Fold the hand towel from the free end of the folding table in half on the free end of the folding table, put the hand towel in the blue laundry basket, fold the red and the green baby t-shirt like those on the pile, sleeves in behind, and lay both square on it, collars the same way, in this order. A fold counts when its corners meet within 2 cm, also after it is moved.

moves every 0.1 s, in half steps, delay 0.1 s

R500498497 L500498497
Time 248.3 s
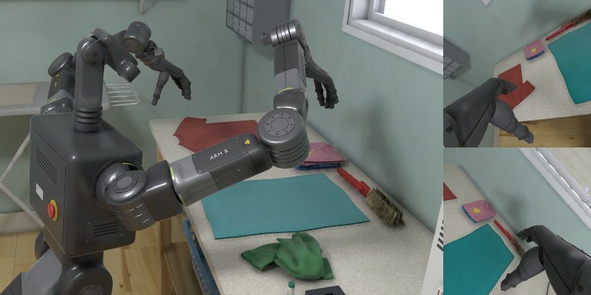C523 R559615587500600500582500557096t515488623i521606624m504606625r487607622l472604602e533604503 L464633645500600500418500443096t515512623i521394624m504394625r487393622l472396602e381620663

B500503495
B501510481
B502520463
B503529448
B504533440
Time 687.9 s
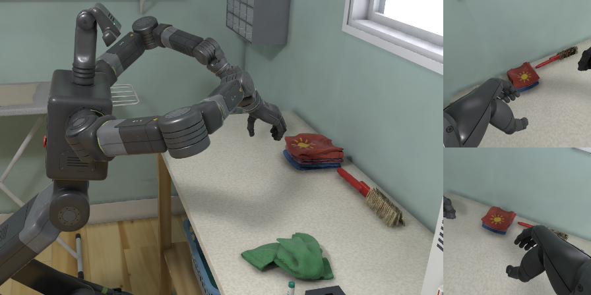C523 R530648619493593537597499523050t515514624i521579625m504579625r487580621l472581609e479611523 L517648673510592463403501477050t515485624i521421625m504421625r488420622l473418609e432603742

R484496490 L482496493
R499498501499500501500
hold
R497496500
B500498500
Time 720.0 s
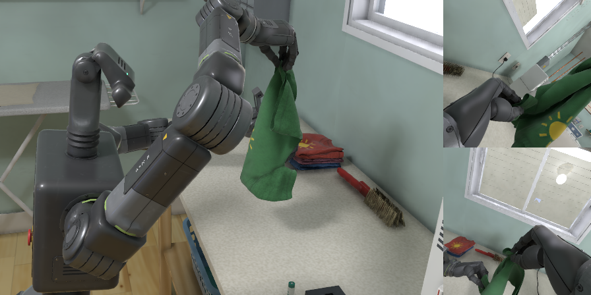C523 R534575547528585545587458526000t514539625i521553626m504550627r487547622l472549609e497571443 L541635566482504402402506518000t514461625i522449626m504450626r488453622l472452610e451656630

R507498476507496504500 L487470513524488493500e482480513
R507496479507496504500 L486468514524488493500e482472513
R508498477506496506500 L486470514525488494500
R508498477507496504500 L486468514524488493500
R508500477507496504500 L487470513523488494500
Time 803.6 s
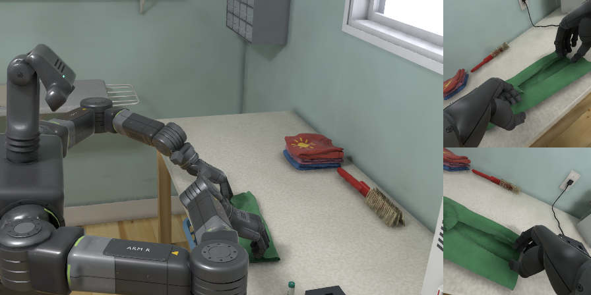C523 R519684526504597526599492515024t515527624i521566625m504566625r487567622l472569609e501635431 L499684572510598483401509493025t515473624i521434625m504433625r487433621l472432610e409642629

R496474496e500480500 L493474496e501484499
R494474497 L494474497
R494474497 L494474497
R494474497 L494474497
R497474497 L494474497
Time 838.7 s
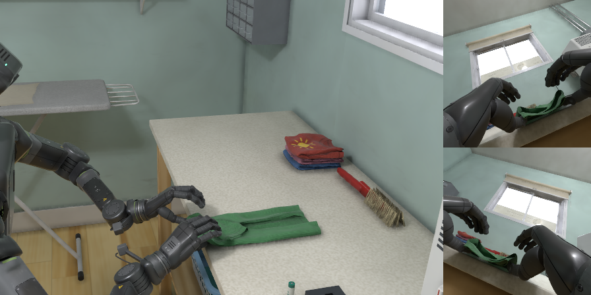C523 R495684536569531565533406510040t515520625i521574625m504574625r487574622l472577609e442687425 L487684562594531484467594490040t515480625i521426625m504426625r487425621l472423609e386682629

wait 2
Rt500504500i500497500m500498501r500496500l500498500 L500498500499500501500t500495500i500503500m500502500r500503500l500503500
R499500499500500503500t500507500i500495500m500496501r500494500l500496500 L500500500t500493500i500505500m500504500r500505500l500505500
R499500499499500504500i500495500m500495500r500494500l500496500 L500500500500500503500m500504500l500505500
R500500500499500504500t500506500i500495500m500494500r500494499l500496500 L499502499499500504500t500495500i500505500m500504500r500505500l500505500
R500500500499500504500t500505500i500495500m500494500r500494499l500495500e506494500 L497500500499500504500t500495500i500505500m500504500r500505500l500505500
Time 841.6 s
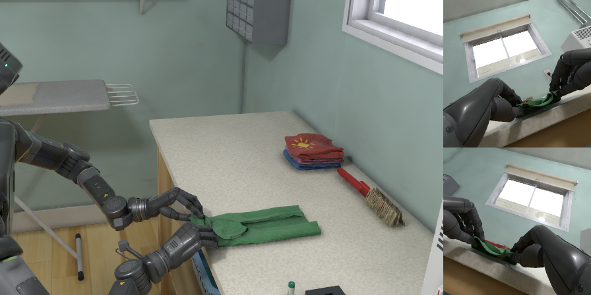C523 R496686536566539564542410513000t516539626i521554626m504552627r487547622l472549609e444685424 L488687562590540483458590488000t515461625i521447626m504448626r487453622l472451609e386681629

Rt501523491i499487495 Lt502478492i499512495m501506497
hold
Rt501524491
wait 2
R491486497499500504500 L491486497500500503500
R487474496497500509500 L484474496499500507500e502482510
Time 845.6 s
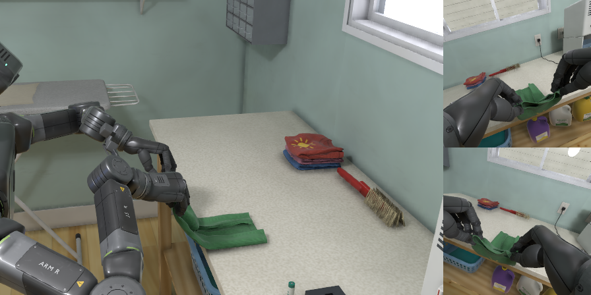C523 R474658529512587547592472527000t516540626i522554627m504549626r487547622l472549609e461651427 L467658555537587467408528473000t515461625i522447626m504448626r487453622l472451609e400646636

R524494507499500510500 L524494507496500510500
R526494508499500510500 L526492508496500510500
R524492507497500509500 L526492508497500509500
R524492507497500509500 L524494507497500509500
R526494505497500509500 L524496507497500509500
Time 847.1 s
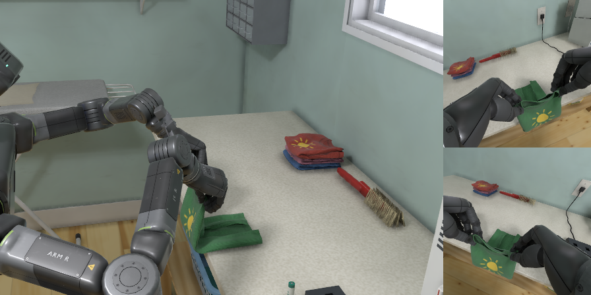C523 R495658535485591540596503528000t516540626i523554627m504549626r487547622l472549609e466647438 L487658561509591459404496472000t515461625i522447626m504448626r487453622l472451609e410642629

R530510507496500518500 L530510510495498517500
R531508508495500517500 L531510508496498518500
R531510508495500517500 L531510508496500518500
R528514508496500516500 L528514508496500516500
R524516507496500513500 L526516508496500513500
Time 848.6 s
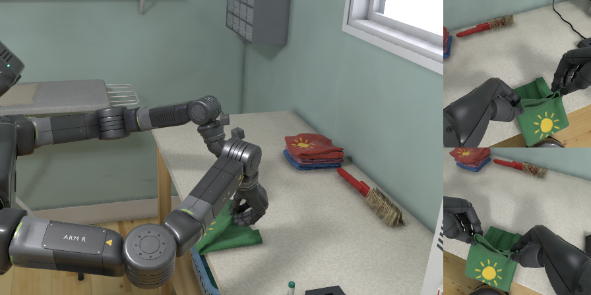C523 R513670540454583531588539526000t516541626i523554627m504549626r487547622l472549609e469646457 L505670567478584450412461473000t515461625i522447626m504448626r487453622l472451609e423643615

hold
L499498499
hold
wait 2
R504504501499500501500 L503504500499500501500
R511510503499500504500 L509510503
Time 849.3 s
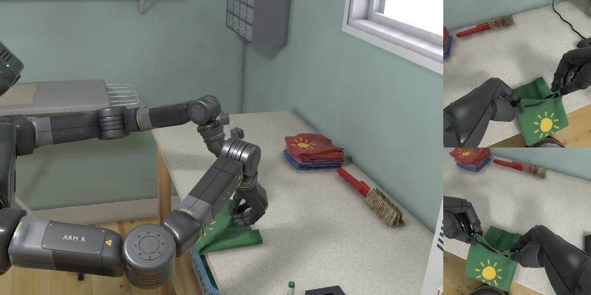C523 R513670540454583531588539526000t516541626i523554627m504549626r487547622l472549609e469646458 L505670567478583449412461474000t515461625i522447626m504448626r487453622l472451609e423643614

R514514503 L511514503499500504500
R513514504500500503500 L511514503
R511514503499500504500 L510514501499500504500
R511514503 L511514503
R511512503499500501500 L511514503500500503500
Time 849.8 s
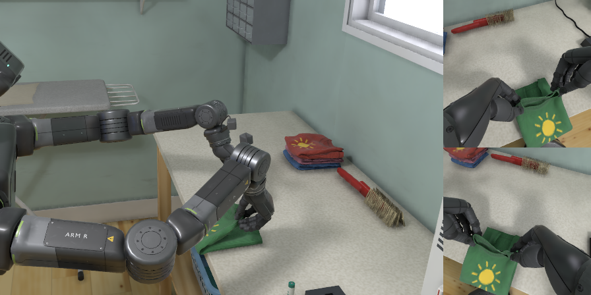C523 R517674541451582530587543526000t516541626i523554627m504549626r487547622l472549609e469646462 L509674567475582448413457474000t515461625i522447626m504448626r487453622l472451609e426644611

R513514501499500501500 L511514503500500503500
R514514503499500504500 L510514501499500504500
R513514504 L510514501499500504500
R513514504499500504500 L510514504500500503500
R513514504 L511514503500500503500
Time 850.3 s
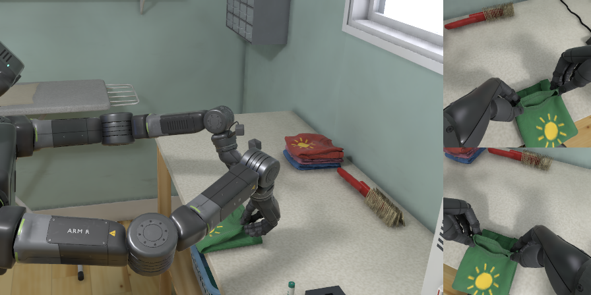C523 R521679542448580529585546525000t516541626i523554627m504549626r487547622l472549609e469645468 L512679568472581448415454475000t515461625i522447626m504448626r487453622l472451609e428644606

R511514503499500504500 L511516503499500504500
R511516503499500504500 L511516503499500504500
R513516501499500504500 L510516501499500504500
R511514503 L509514503499500504500
R504508501499500501500 L504508501
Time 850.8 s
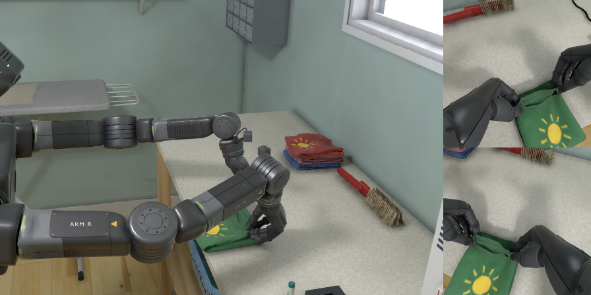C523 R525683543445579528583550525000t516541626i523554627m504549626r487547622l472549609e468643476 L515683569469579447417450476000t515461625i522447626m504448626r487453622l472451609e431644600

hold
hold
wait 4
R496498499
hold
hold
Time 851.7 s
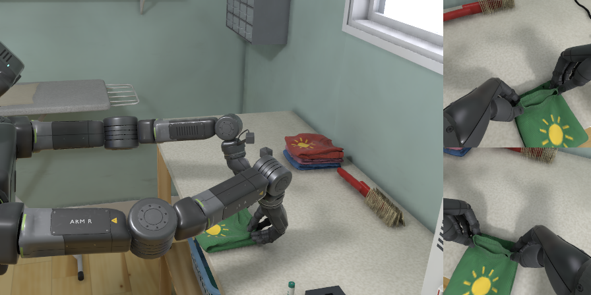C523 R525684543445579527583550525000t516541626i523554627m504549626r487547622l472549609e468643477 L516684569469578447417450475000t515461625i522447626m504448626r487453622l472451609e432644599

R496498499
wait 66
Rt501520492i498488495m501496497r500501500l500501501 Lt502481492i498511496m500505497r500499500l500499500
R497496500t500508496i498497498m500504499r500508501l498507501 L497496500t501492496i499502498m500498498r500492501l499493501
Rt499493499i498508499m500514501r499515501l499515501 L500496500t501506499i499490500m500489500r500485501l499487501
R500494500t499486499i499511499m500517501r500516500l500517500 L500494500t501512500i499487500m500489500r500484500l500486500
Rt500485499i500512499m500513499r501510499l501510500 L500494500t500514500i499487499m500489500r500489500l501488499
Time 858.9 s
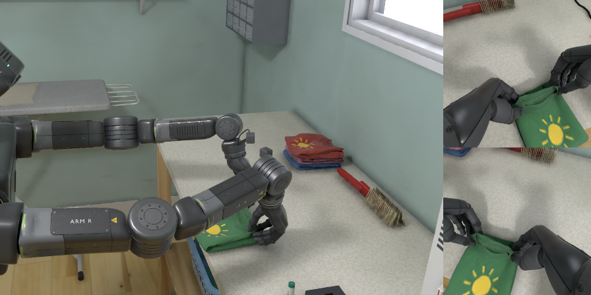C523 R525683543445579527583550525011t515535624i521561626m504561626r487561622l471563610e468643478 L516683569469578447417450476011t515465624i521439626m504439625r487440622l471439610e432643598

R499494499t500491500i500506500m500506499r501506499l501506499 Lt500508500i500494499m500495500r500494499
Rt500497500m500501499 Li500498500l501496500
hold
Rt500501500 Ll500499500
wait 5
L496496499
hold
hold
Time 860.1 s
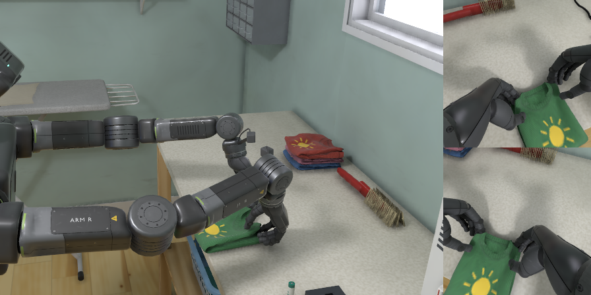C523 R525683543445579527583550525024t515527624i521567626m504567625r488567621l472569609e467642478 L516683570469578447417450476025t515473624i521433625m504434625r487434621l472431609e432643598

hold
R504496501501500496500 L506496503501500496500
R513494501503500491500 L513496507503500491500
R517494503504500490500 L517494505504500490500
R517496503503500489500 L517496505503500489500
R516496504503500489500 L517496505503500489500
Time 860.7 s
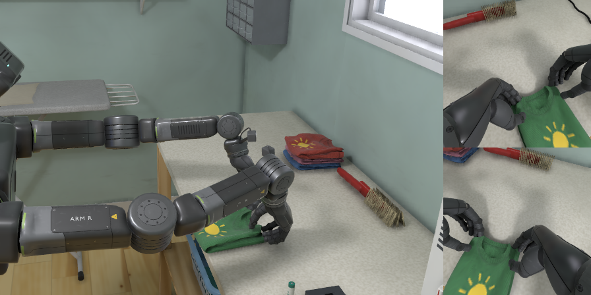C523 R529683544449581529586545526024t515527624i521567626m504567625r488567621l472569609e467642479 L519683571473581448414455475025t515473624i521433625m504434625r487434621l472431609e433642597

R514494503503500489500 L516494507503500489500
R507488501504500490500 L510486504503500489500
R500480497504500490500 L503480503504500490500
R496476496503502489500e505500469 L497476503504500490500e492492520
R496474496501500490500 L497474500501500490500
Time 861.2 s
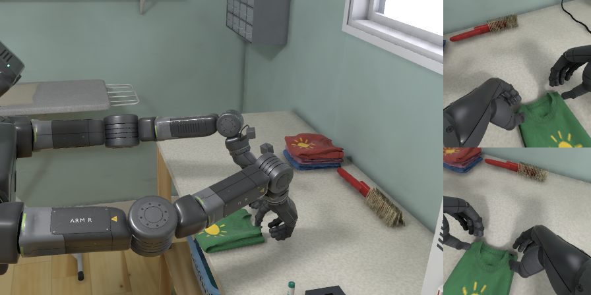C523 R532680545458585531590535526024t515527624i521567626m504567625r488567621l472569609e468642475 L523680572481585451410465474025t515473624i521433625m504434625r487434621l472431609e432641599

R494474497503500491500 L497476500501500490500
R496478499503500491500 L497478500503500491500
R497478497504500490500 L499476501503500491500
R496476499503500491500 L499476501503500491500
R496484499503500494500 L497484500
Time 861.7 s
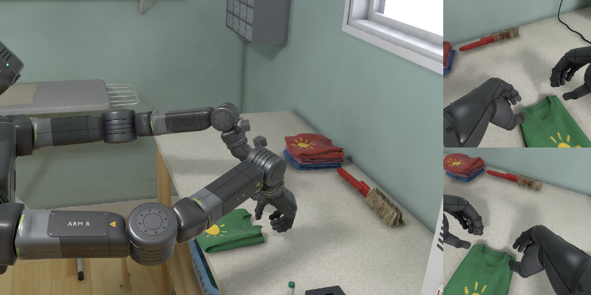C523 R532675544464587533592528527024t515527624i521567626m504567625r488567621l472569609e469642470 L524674573488587452408472473025t515473624i521433625m504434625r487434621l472431609e430640603

L496492499500500497500
R497498497
hold
hold
R479490493503500489500t500494500i500506500m500506500r500506500l501506500 L477492495503500489500t500505500i500494500m500494500r500494500l500494500
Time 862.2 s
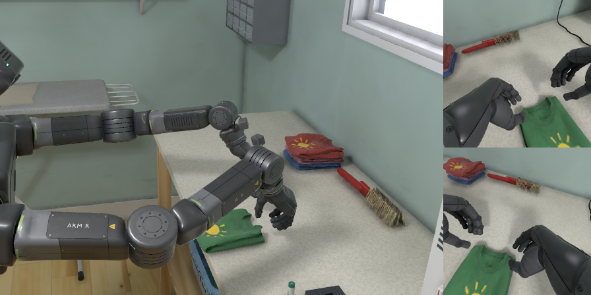C523 R532673544465587534593526528024t515527624i521567626m504567625r488567621l472569609e469642468 L524673573489588453407474473025t515473624i521433625m504434625r487434621l472431609e429640604

R459484485505500477500t500488500i500511500m500512500r500511500l501512500 L457484489507500479500t500511500i500489500m500488500r500489500l500488500
R440480478508500472500t500484500i500516500m500515501r500512501l501514500 L439480488508498472500t500516500i500485500m500485500r501488501l500486500
R433478477510500467500t500483500i500517500m500517500r500514501l500516499 L433476482508500466500t500517500i500483500m500484500r501486501l500485499
R430478477511500466500r500513500 L429480481510500465500t500512500m500488500r500487500l500490499e441514569
R429480478510498465500m500506500 L429480478510502465500
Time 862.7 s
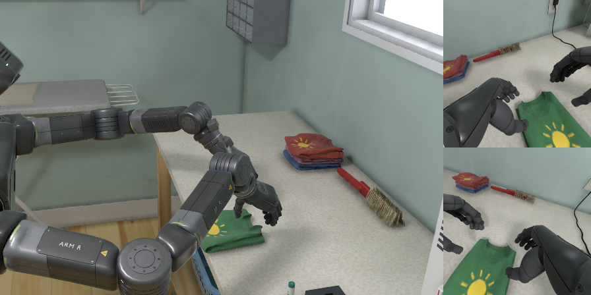C523 R520669539489591541596499528066t515507624i521588626m504588625r488586622l472590608e467650445 L511669570513591460404501471066t515493624i521412626m504413625r488414622l472410609e415646623

R432484478508498466500e478516428 L430482480508502466500l500498500
R433492479510498467500t500499500 L432490481510502467500
R438496481511500466500 L436498482511500466500
R439500482511500466500 L438502484510500465500
R439500482510498465500 L439502485508502466500
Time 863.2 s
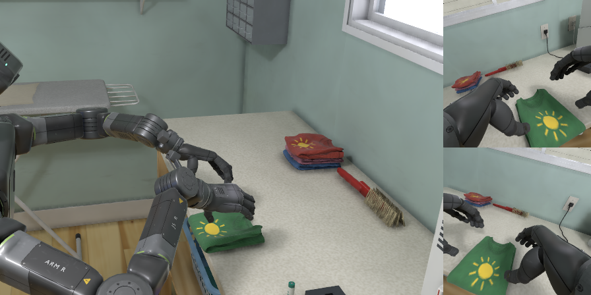C523 R504667534517586549591467526070t515504624i521589626m504589625r488590622l472591608e461657428 L495667565541586468410533473070t515496624i521411626m504410625r487410622l472410609e402652633

R439500482508498466500 L439500485510502467500
R440500481510500467500e469532464 L439500485511500466500e463532515
R440502481511500466500e469534466 L439502485510500465500e463534512
R450502485508500472500 L450500488507500470500
R472500492504500484500 L473500493504500484500
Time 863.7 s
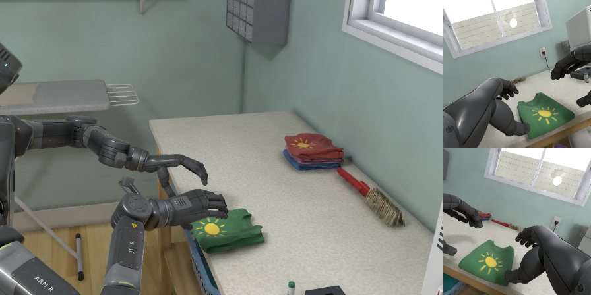C523 R491667530539574556578442523070t515504624i521589626m504589625r488590622l472591608e454664420 L482667562563574475422558477070t515496624i521411626m504410625r487410622l472410609e394659636

hold
hold
hold
hold
hold
R523504511497500506500 L523504503499500507500
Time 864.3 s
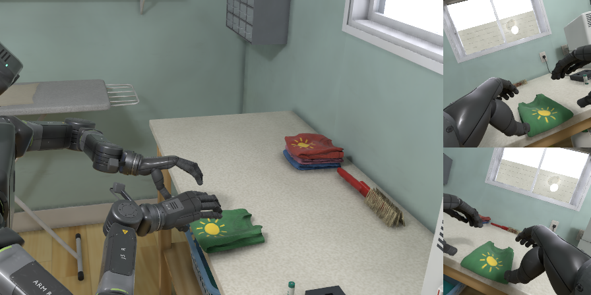C523 R490667529542571556576438522070t515504624i521589626m504589625r488590622l472591608e452666419 L480667561566571475424562477070t515496624i521411626m504410625r487410622l472410609e392662636

R547512521496500513500 L548510505497500511500
R561516526496500516500 L562514508494500514500
R562514525496500516500 L562514511496500516500
R558512526497500514500e522482532 L559512508496500516500e531482486
R557512525497500514500 L558512506496500513500e532480484
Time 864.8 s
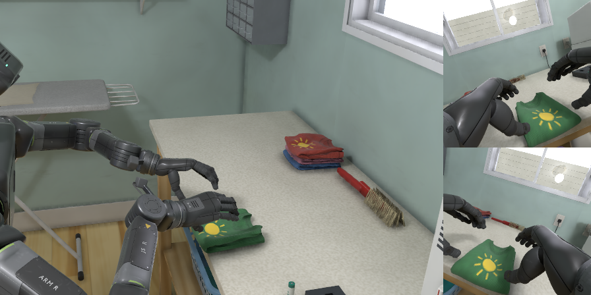C523 R503671535533578554582448524070t515504624i521589626m504589625r488590622l472591608e458664427 L493671563557578473418552476070t515496624i521411626m504410625r487410622l472410609e399659633

R560512525496500513500 L559514508496500513500
R555514523496500513500 L555514509497500514500
R536506515497500509500 L535506507497500509500
R510500504
L496496499500500500500
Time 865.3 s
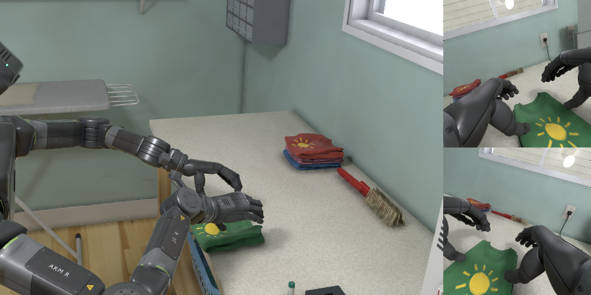C523 R515675540524582551587458526070t515504624i521589626m504589625r488590622l472591608e462661434 L506675565549582470413542474070t515496624i521411626m504410625r487410622l472410609e405656630

L496496499
hold
hold
hold
R500498500 L500498500
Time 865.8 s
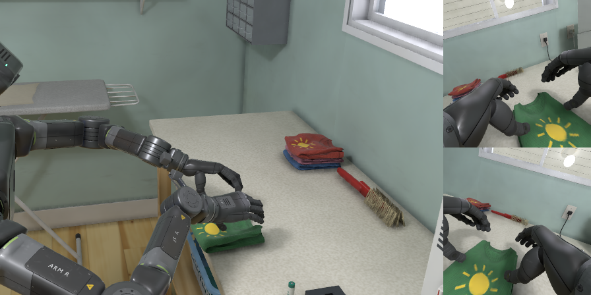C523 R515675540525582551587458526070t515504624i521589626m504589625r488590622l472591608e461661433 L506675565548582470413542475070t515496624i521411626m504410625r487410622l472410609e405656630

R500498500 L500498500
hold
hold
R497508500 L499508499
R497518500 L499518499
R499522499 L499524499
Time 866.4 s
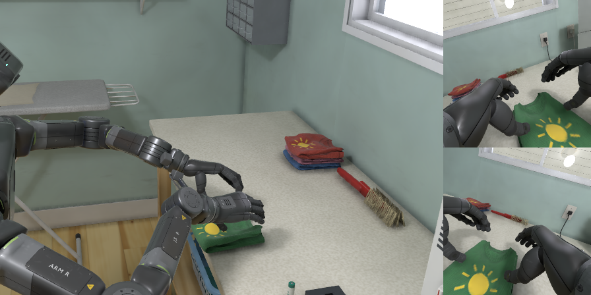C523 R515675540525582551587458526070t515504624i521589626m504589625r488590622l472591608e461661434 L506675565549582470413542475070t515496624i521411626m504410625r487410622l472410609e405657629

R500520500 L497522500
R499522499 L497520500
R497522500 L497520500
R497518500 L499518499
R499514501 L499516499
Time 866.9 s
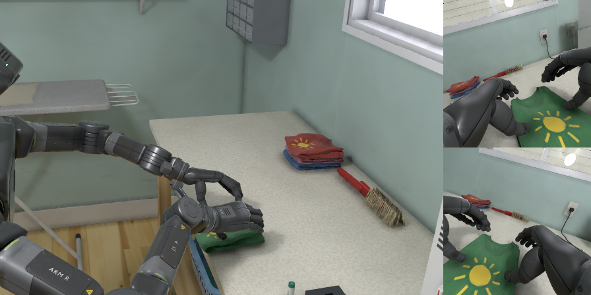C523 R515682540525582551587458526070t515504624i521589626m504589625r488590622l472591608e460666434 L506682565548582470413542475070t515495624i521411626m504410625r487410622l472410609e404661629

R499514499 L499514499
R499512499 L497514500
L500512500t499502500
hold
Lt498504500
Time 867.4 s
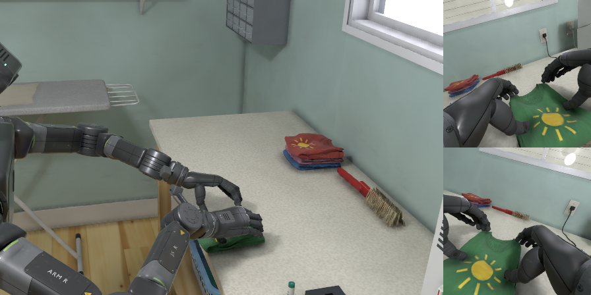C523 R515684540525582551587458526069t516506624i521589626m504589625r488590622l472591608e459667434 L506684565548582470413542475068t517493624i521411626m504410625r487410622l472410609e404662628

Rt499498500 Lt497504500
Lt497505500
L499506499
R497502500 L499502499t497505500
R496500499t498497500 L496502499t496506499
R491500497 L494502497
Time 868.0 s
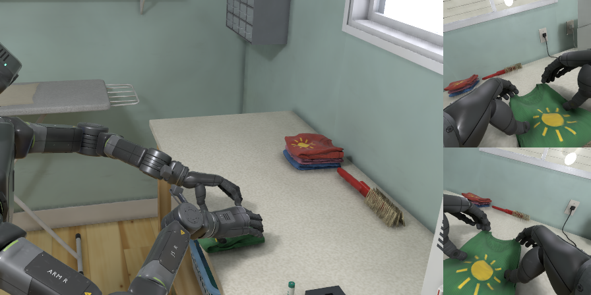C523 R515684540524582551587458526069t516506624i521589626m504589625r488590622l472591608e459667434 L506684565548582470413542475068t516494625i521411626m504410625r487410622l472410609e404662629

R489500497e500496494 L491502497t497506499
R486500497 L489502497t497507499
R486500497t498495500 L489504497e497498503
R484502496 L489504497t497508499
R484502496t498495499 L490502499
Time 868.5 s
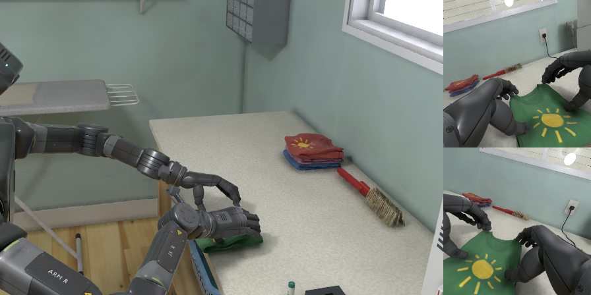C523 R512684540525582551587458526069t515506625i521589626m504589625r488590622l472591608e459666432 L504684565549582470413542474068t515494624i521411626m504410625r487410622l472410609e404661629

R487502496t498495499 L490504499t497509500
R489502497t498494499 L491504497
hold
hold
Lt498508498
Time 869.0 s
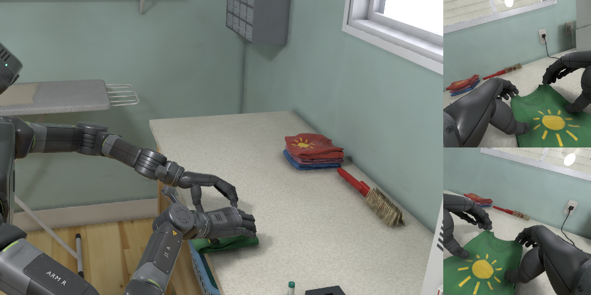C523 R510684539525582552587458526070t515505624i521589626m504589625r488590622l472591608e458667431 L503683564549582470413542474070t515495625i521411626m504410625r487410622l472410609e403662630

Rt499495499
hold
hold
R496482499500500497500 L496486499501500496500
R494464497501500496500t498495500 L493468499503500494500
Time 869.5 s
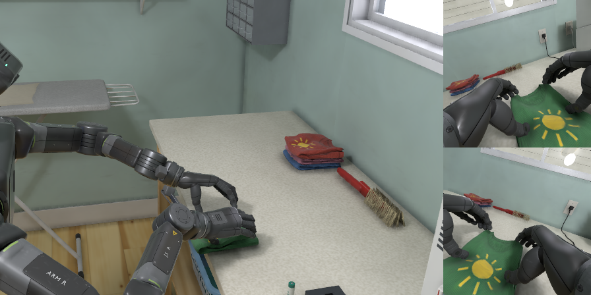C523 R510684539525582551587458526070t515504624i521589626m504589625r488590622l472591608e459666431 L503683564549582470413542474070t515496624i521411626m504410625r487410622l472410609e403662630

R493452499501500493500 L493456499503500491500
R490452499503500491500t500502501 L490454499503500491500
R476466493504500484500t501504501 L477468495503500486500t501496501
R462484488505500480500 L460482489505500480500t502494501e479514510
R450494485505500477500t501502500 L450494488507500476500t502494501e472524509
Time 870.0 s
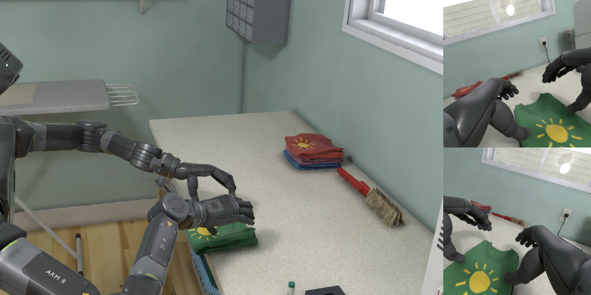C523 R507675538532578553583449525072t514502625i521589626m504589625r488590622l472591608e457667428 L500675563556578472417551476075t513501624i521411626m504410625r487410622l472410609e401661631

R450492485507500476500 L450494488507500476500
R452494486507500476500e474526478 L452496486505500477500
R453496488508500477500 L452494486505500477500
R453496485507500479500 L453494488507500476500
R453498485507500476500 L453498488507500476500
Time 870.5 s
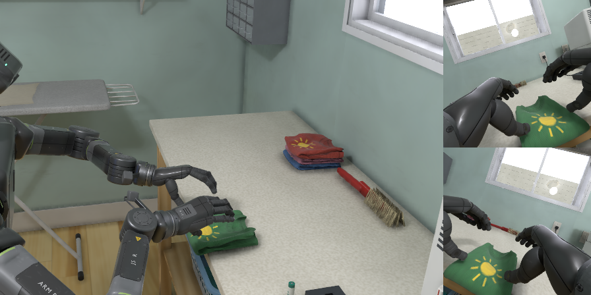C523 R495673534547566558570432520070t515504625i521589626m504589625r488590622l472591608e450674423 L488673560571566477430568479071t515496624i521411626m504410625r487410622l472410609e393669633

R459512488508500472500 L459514491507500473500
R465530490508500469500 L463530492508500469500e462546493
R470540490508500469500e450548485 L469540492510500467500
R472540492508500469500e450544488 L472540492508500469500
R480540495510500470500e455540495 L480540495508500472500
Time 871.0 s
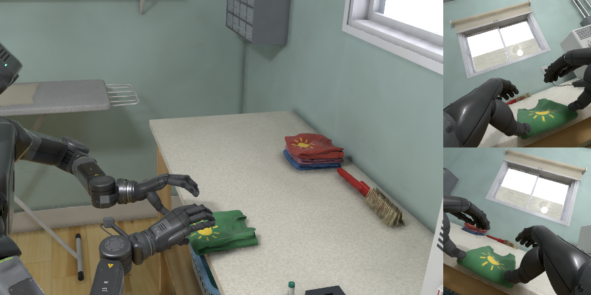C523 R487678531562548562551415515070t515504625i521589626m504589625r488590622l472591608e439686419 L479678558586547482450585485071t515496624i521411626m504410625r487410622l472410609e383681631

R490542499508500474500 L491542497508500474500
R497540500507500476500 L499540499507500476500
R500538500505500477500 L499538499505500477500
R500524500504498484500 L499524499504500484500
hold
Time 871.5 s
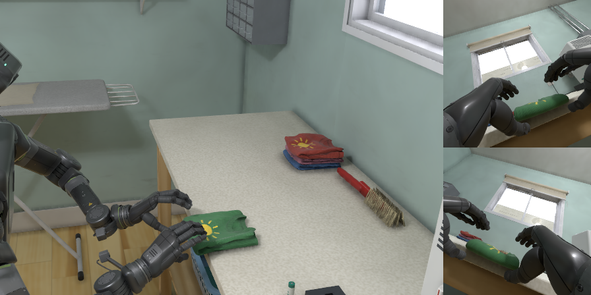C523 R485688531570529565531405509071t515504625i521589626m504589625r488590622l472591608e432693420 L477688557594529484469595491071t515496624i521411626m504410625r487410622l472410609e379688626

R497498500
hold
hold
hold
hold
R500496500
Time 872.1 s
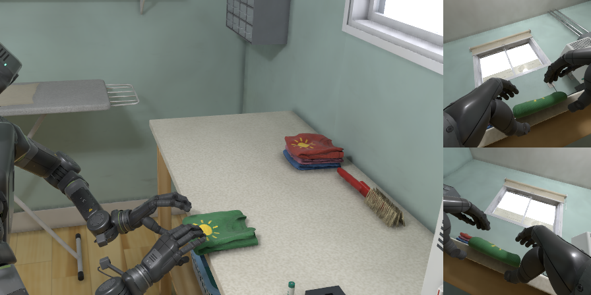C523 R485688531570528565530405509071t515504625i521589626m504589625r488590622l472591608e432693420 L477688557595528484470595491071t515496624i521411626m504410625r487410622l472410609e379688626

L499496501
hold
hold
hold
R509498503 L509498503
R518498504 L518498504
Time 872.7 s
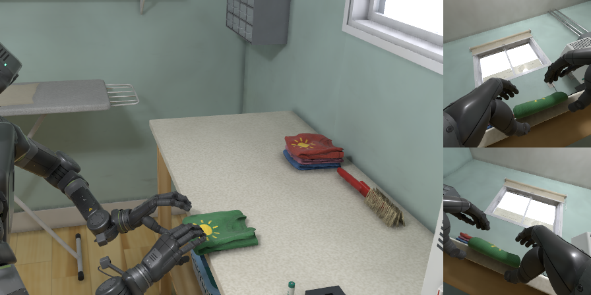C523 R486688531570528565530405509071t515504625i521589626m504589625r488590622l472591608e432693420 L478688558595528484470595491071t515496624i521411626m504410625r487410622l472410609e379688626

R524498507 L524498507
R524500507 L524500507
R524498507 L524500507
R524498507 L524498507
R523498505 L523496505
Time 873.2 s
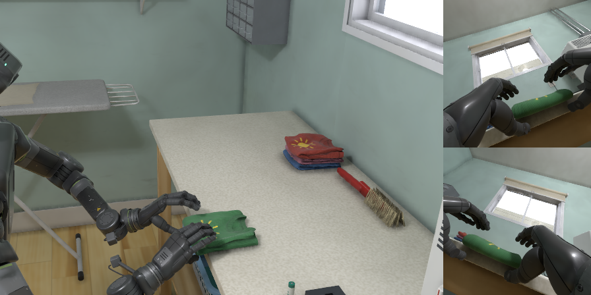C523 R492688533570528565530405509071t515504625i521589626m504589625r488590622l472591608e435693423 L485688560595528484470595491071t515496624i521411626m504410625r487410622l472410609e382688625

R523498505 L521498507
L513498504
R504498501
Rt500502500
Lt500499500
Rt499502500
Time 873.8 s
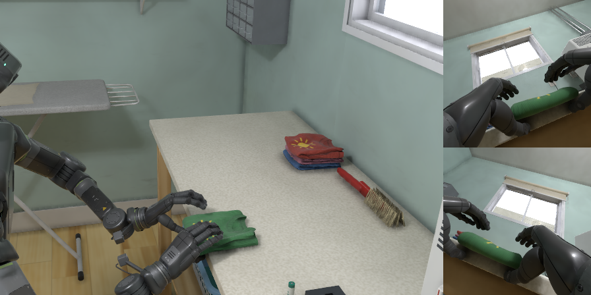C523 R495688534570528565530405509072t516503624i521589626m504589625r488590622l472591608e436693424 L488688561595528484470595491071t515497624i521411626m504410625r487410622l472410609e384687625

R500496500t499506500i500495500m500494500r500495500l500492501 L499496499t500494500i500505500m500506500r500505500l500505500
R499492499499500501500t499511500i500490500m500489500r500489500 L499494499500500503500t500489500i500510500m500511500r500511500l500510500
R499488499499500504500t499513500i500489500m500488500r500488500l500493500 L499490501499500504500t500488500i500511500m500512500r500511500l500509500e504490507
R500488497499502504500t499512500i500496500m500495500r500495500l500495500 L499488501499500504500t500496500i500501500m501500500r500504500l500502498
R501488499t499501500r500496500l500495500 L499488501499500504500t499490500i500503500m500501500r500503500l500501499
R501486499499500501500t499505500i500497500m500498500r500494500l500493500 L499488501499500504500t500484498i500506499m500503499r500504500l500502500
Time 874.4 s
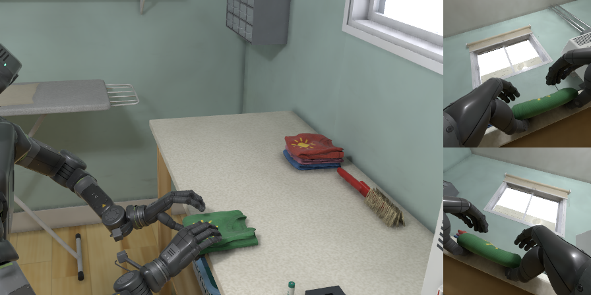C523 R495687534569531565533406510053t516510625i521579626m504578626r488578622l473581609e436692423 L487687560594531484468594490053t516489624i521420626m504421625r487421622l473420609e384686626

R500486497499500504500t500512499i500493499m500496499 L499488501499500504500t500481497i500509499m500506499l500503500
R499486499499500504500t500519498i500490499m500495499 L500486503500500503500t500482497i500508499m500506499r500505500l500505500
R500490500500500503500t500519498i500491499m500494499r500496500l500497500 L501488501500500503500t499504501i500498501m500500501r500499500l500499500
Rt498501500i500504500m500502500r500504500l500504500
Rt499492501i500507501m500504501l500505500
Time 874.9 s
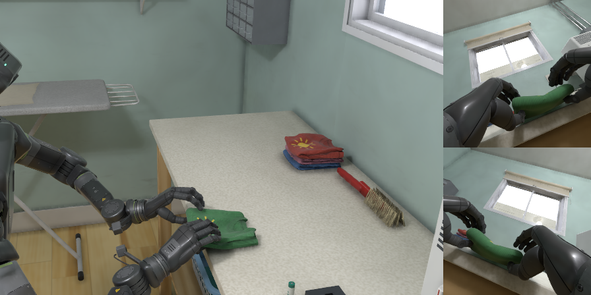C523 R495685533568534565536407511028t516527623i521569625m504572625r488571622l472573609e437691423 L487684561592534483464593489035t516475624i521426625m504425625r487425622l472423609e384684627

hold
hold
hold
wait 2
R499498499499500501500t500505500i500494500m500495500r500495500l500494500 L497500500499500501500t500494500i500506500m500505500r500505500l500505500
R499500499499500504500 L497500500499500504500
